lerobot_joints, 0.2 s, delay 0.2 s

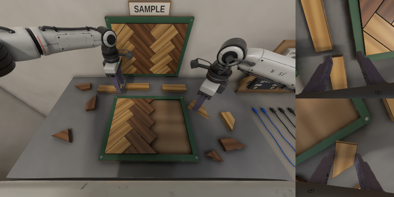R joints 79 52 -79 109 -96 95 6, 434 -238 86, -1 -1 -100, 77 -64 0, 48. L joints 98 22 -110 67 104 -77 -50, 574 156 71, 0 -1 -100, -100 4 0, 59. Torso joints 386. Base. Head 0 52. Camera 146 0 499, 62 0 -78, 0 -100 0
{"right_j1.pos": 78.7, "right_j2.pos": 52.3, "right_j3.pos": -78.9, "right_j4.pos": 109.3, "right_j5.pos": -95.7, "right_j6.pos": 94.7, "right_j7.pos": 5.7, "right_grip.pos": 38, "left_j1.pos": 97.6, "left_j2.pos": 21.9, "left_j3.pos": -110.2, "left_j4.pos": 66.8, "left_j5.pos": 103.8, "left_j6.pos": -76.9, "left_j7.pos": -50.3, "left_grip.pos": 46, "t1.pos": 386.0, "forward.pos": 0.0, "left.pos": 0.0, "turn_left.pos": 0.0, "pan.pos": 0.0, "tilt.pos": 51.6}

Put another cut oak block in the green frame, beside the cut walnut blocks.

{"right_j1.pos": 80.3, "right_j2.pos": 37.3, "right_j3.pos": -80.6, "right_j4.pos": 101.4, "right_j5.pos": -96.7, "right_j6.pos": 94.9, "right_j7.pos": -28.2, "right_grip.pos": 30, "left_j1.pos": 93.9, "left_j2.pos": 25.2, "left_j3.pos": -108.7, "left_j4.pos": 55.8, "left_j5.pos": 102.4, "left_j6.pos": -78.2, "left_j7.pos": -64.0, "left_grip.pos": 46, "t1.pos": 386.1, "forward.pos": -0.1, "left.pos": 0.0, "turn_left.pos": 0.0, "pan.pos": -0.1, "tilt.pos": 51.5}
